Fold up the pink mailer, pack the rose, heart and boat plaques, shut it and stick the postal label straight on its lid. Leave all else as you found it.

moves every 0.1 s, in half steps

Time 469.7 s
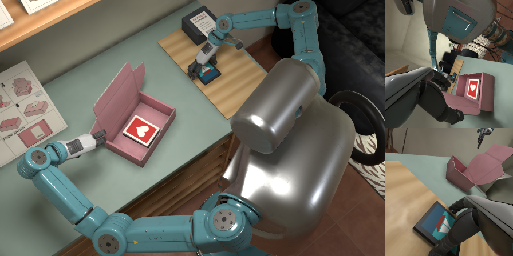C565 R518841472500600500420500439096t515488623i521605624m504606625e597763472 L426786367500588547411522460064t515493624i521414626m504414625e453768295

Rt500515501i500489501m500488500
Ri500488500m500488500
Rt500506501i500499500m500495500
Rt500499501i500497501m500499500
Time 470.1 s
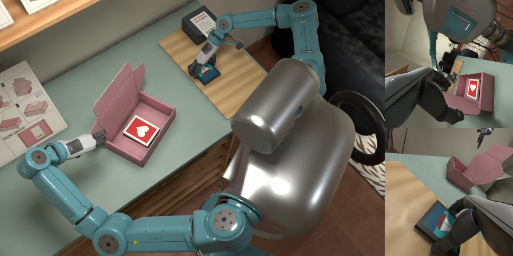C565 R518841472500600500420500439083t515498625i521596625m504596625e597762472 L426786367501588547411522460064t515493624i521414626m504414625e453768295

Rt500509502i500491502m500496500
Rt500521502i500483501m500493500
Rt501525502m500493500
Rt501525501i499484500m500492500
Ri499483500
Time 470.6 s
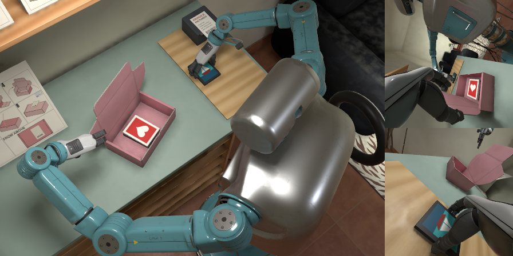C565 R518841472500600500420500439080t515499626i521594626m504595625e598762472 L426786367501588547411522460064t515493624i521414626m504414625e453768295

hold
hold
R502476492
R502448486
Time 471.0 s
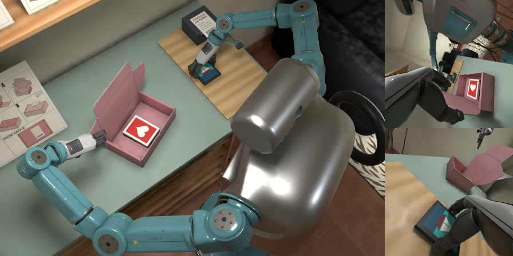C565 R518839472500600500420500439080t515499626i521594626m504595625e598762472 L426786367501588547411522460064t515493624i521414626m504414625e453769295

R499422487
R497408489
R486414482498496499500
R472430472498492499500
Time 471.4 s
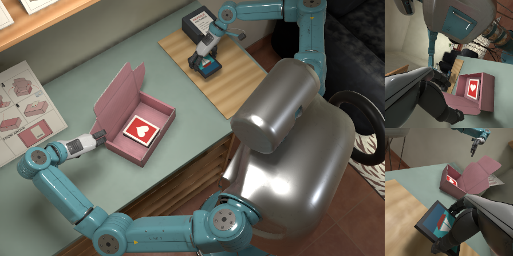C565 R517821468500600500421500439080t515499626i521594626m504594625e602756472 L426786367500588547411522460064t515493624i521414626m504414625e453768295

R451458458500488500500
R431480449500484500500e433506509
R418494441500482500500e416512507
R415498438500480500500e409516501
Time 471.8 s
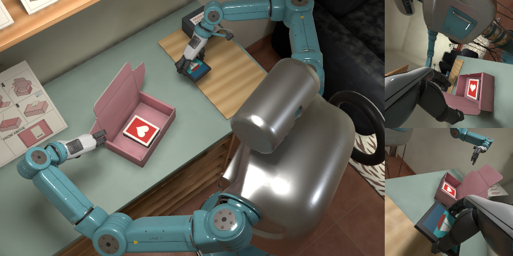C565 R504815458500600500428500430080t515499626i521594626m504594625e589757474 L426786367500588547411522460064t515493624i521414626m504414625e453769295

R418502435500480500500e402514495
R418502435500482500500
R423502430500484500500
R429504425499486502500t500523501
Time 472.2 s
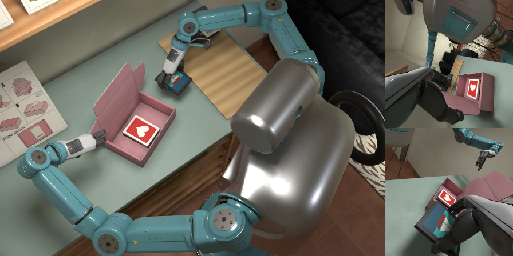C565 R486815443501600500439501421080t515499626i521594626m504594625e568760471 L426786367500588547411522460064t515493624i521414626m504414625e453769295

R434506421499488502500
R437506415499490502500e423504470
R440508414500492500500
R440508414500494500500
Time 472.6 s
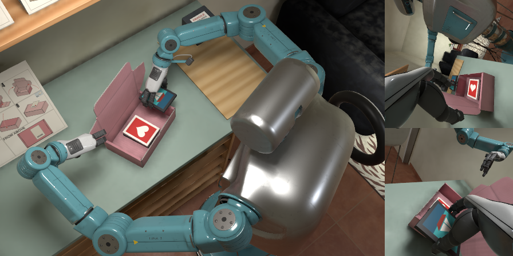C565 R472817425500600500445500416080t514499626i521593626m504594625e551762464 L426786367500588547411522460064t515493624i521414626m504414625e453768295

R442508412499494502500
R444506415499492502500
R452504432e440500453
R464504447500496500500e456498462
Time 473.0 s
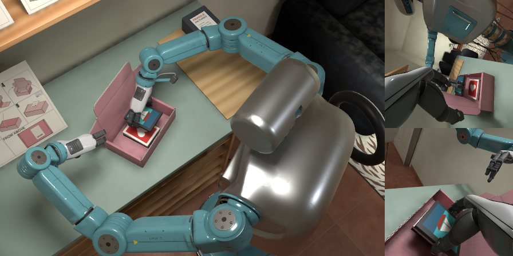C565 R462818409500600500449500414080t514499626i521593626m504594625e536764454 L426786367500588547411522460064t515493624i521414626m504414625e453769295

R480502472e478498480
hold
hold
R502500501501500502500
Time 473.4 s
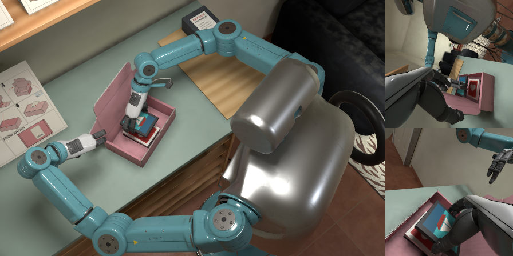C565 R458819404500600500450500413080t514499626i521593626m504594625e533763451 L426786367501588547411522460064t515493624i521414626m504414625e453769295

hold
R500500500500500500500
hold
Rt501522501
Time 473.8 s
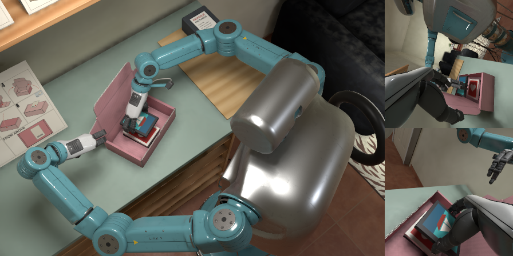C565 R458819404500600500450500413080t514499626i521593626m504594625e534763451 L426786367500588547411522460064t515493624i521414626m504414625e453769295

R500504500
R500522500
R500542500
R500562500
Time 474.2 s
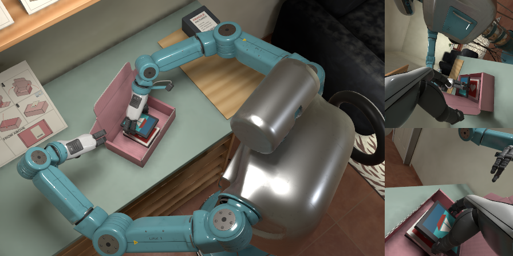C565 R458823404500600500450500413080t514499626i521593626m504594625e534766450 L426786367500588547411522460064t515493624i521414626m504414625e453769295

R498570499
R500558500
R500536500t501517502i500487501m500494500
R500518500t500505501i500496501m500498500
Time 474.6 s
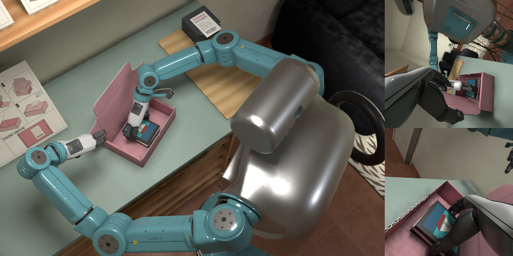C565 R458836404500600500450500413080t515499626i521593626m504594625e534773447 L426786367500588547411522460064t515493624i521414626m504414625e453769295

Rt500499500i500501500m500501500
Ri500501500m500502500
Rt500499500i500502500m500502500
Rt500499500i500502500m500503500
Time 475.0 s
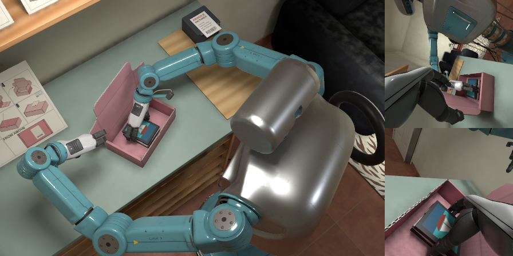C565 R458836404500600500450500413085t514496625i521595626m504596625e534773447 L426786367500588547411522460064t515493624i521414626m504414625e453769295

Rt500496499i500507500m500507500
Rt501494499m500509500
Ri500506499
Rt500496499m500503500
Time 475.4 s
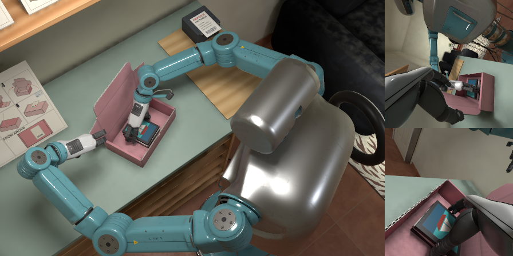C565 R458836404500600500450500413096t515490624i521603625m504605626e534773447 L426786367501588547411522460064t515493624i521414626m504414625e453769295

hold
Rt500499500
hold
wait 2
R500476500 L501500504
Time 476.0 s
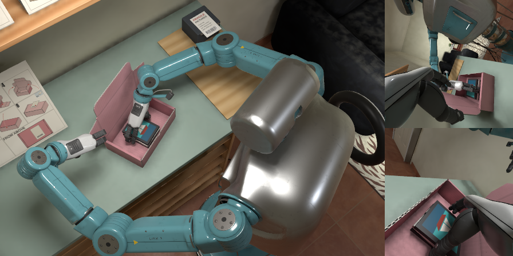C565 R458836404500600500450500413096t515489623i521605625m504605626e534773447 L426786367501588547411522460064t515493624i521414626m504414625e453769295

R500450500e500470515 L500500508
R501428504499498502500e503458521 L501500511
R504416509499496504500t500503501i500497501m500498500e508456525 L501500513
R512414524497488510500m500499500 L500500515
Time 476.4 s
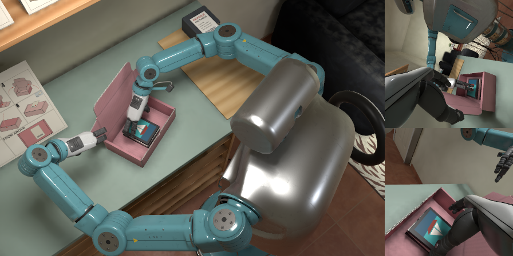C565 R458822405498600500452499413096t515489623i521604625m504605626e534765451 L426786369501588547411522460064t515493624i521414626m504414625e453768297

R522422541495478517500t500509502i500493502m500498500 L500500515
R527434557494472523500t500504500i500496500m500496500 L502500515
R529440563493468525500t500504500m500493500 L500500515
R530444568493466527500t500502499i500498499m500495500 L500500515500502500500
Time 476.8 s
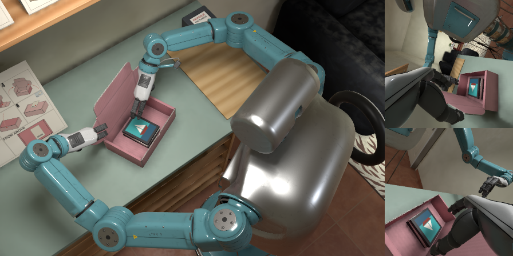C565 R463806416482598494471489405088t515496625i521598626m504600625e544763460 L427786372501588547411522460064t515493624i521414626m504414625e453768299

R527444569493466527500t500504500i500495500m500494500 L500500515
R527446571493466527500t500504500m500495500e530490520 L500500515
R524448573493466525500t500505500i500496500m500493500 L500500515
R510452573494470523500t500504500i500497500 L500500515
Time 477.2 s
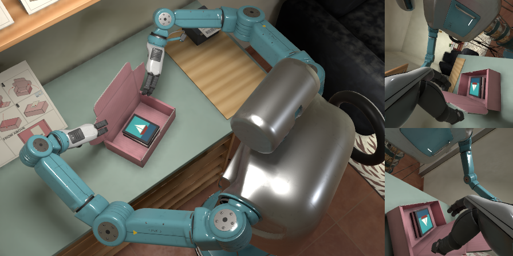C565 R468794431465592482499480402077t516501625i521593626m504593625e551761465 L427786376501588547411522461064t515493624i521414626m504414625e453767303

R494456569495478517500t500504500i500497500m500495500 L500500515
R479466557497488510500t500504500i500496500m500495500 L499500512
R471476540 L500500508
R480488520i499500500m500499500 L501500504
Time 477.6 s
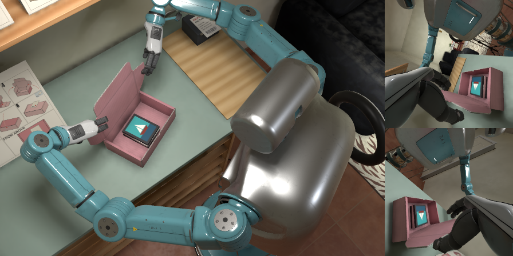C565 R465786443460588475512478403067t516506624i521588626m504587625e545757462 L427786378501588547411522461064t515493624i521414626m504414625e453766305

R492496506t500509500i500495500m500497500
Rt500501500i500500499m500499500
Rt500507500i500495500m500497500
R498504499t500497500i500501500m500501500 L499504502
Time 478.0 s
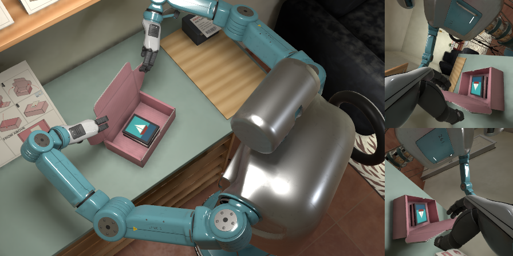C565 R464786444460588476511478403061t516510625i521586625m504585625e543756461 L427786378501588547411522461064t515493624i521414626m504414625e453766305

R493516496 L500514508
R488530491 L500528515
R481544487500498500500 L502544523
R477554486499502502500 L503554528499496502500
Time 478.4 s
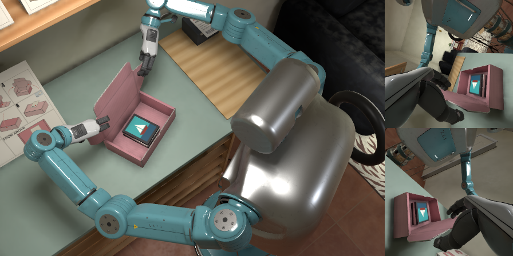C565 R461791442460588475512478403063t515508625i521586625m504586625e541759458 L427791382501588547411522461064t515493624i521414626m504414625e454768308

R485544486501518502500e524526510 L506544524501482502500
R496526484501536504500e563524537 L512526516505466503500
R505510483500550506500 L517510505507452504500e514552417
R509502482500558508500t500499500 L520502501507442504500
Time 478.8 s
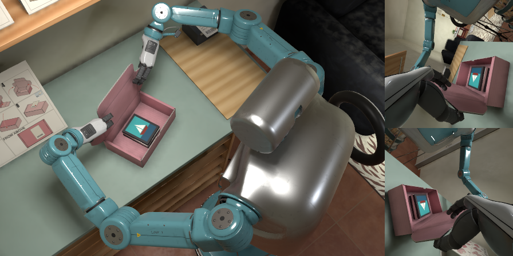C565 R459798439453587487489479403064t515507625i521586625m504586625e551764464 L429798385488587548421521442065t515493624i521414626m504414625e456777299

R512498478498560506500 L523500500506440502500
R510500476497560503500 L526500503504440499500t501499500
R507500473497556503500t501501500 L527500507502444499500
R506498470496550501500m499501500 L528500511501450496500t503498500
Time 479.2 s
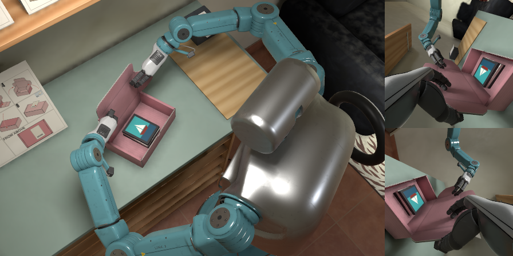C565 R461798435449586509449479416065t514506624i521586625m505585625e564762470 L433798386467586539453522414065t513494624i521414626m505414625e460783285

R501498463494544498500t502501500m499502500e500504500 L530500518502456494500
R495498457495540497500e482526489 L533500525502458494500m499498500
R485500455496534499500t502502500e467528483 L535500534501466496500t503499500
R479498453496524499500t502503500 L533498542501478496500
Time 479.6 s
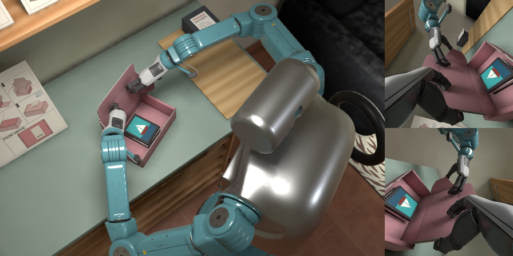C565 R460798427455587520427477435067t514505624i521586625m504586625e562764468 L440798390460587529481523405065t514494624i521414626m504414625e462787288

R482498464498514499500t503504500 L524498533501488498500m500497500
R492500483 L512500516t503497501
Rt503504500 Lm500499500
Lt503496501
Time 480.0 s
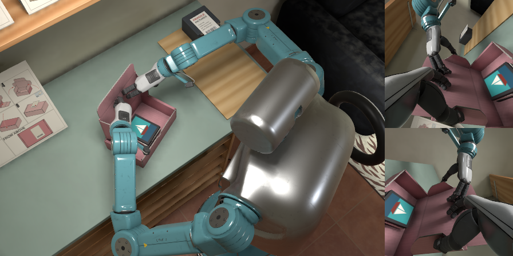C565 R458798422456587522424476440066t515506624i521586625m504586625e557766466 L443798395459587527487524404067t515495625i521414626m504412625e462789293

Rt502504500 Lt501497500
R498500499 Lt500494500i500503500m500502500
Rt502504501 Lt500489500i500506500m500503500
R505500505502492501500t502501501i500502500m501503500 L496500493500506500500t501491500i500504500
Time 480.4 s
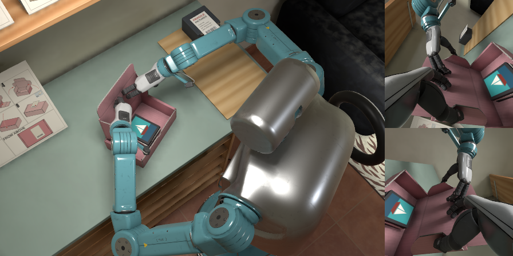C565 R458798422456587522424477440065t516507624i521586625m504587625e557766466 L443798395459587527486524404061t515491625i521417626m504414625e463789293

R516498517504480501500t501503501i500501500m500501500 L493498480499518504500t501497500i500500499m500501500
R524492525505468503500t501497500i500505500m500505500 L489496462498532508500t500506500i500493500m500496500
R529484530503458505500t500496500 L487498447500544508500t500508500i500492500
R527476530500452506500t500494500i500505500m500504500 L488502443501544511500t500505499i500497500m500499500
